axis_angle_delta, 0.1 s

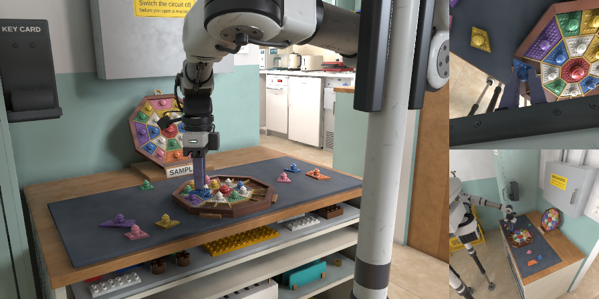R 497 325 84, 0 1 -100, 91 -42 0, 15. Base. Camera -309 513 365, 93 -29 -24, -30 -95 -3

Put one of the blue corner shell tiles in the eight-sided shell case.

position: 0.5 -1.4 -1.0; rotation: 0.00 0.01 1.00 8.4; gripper: 0.0
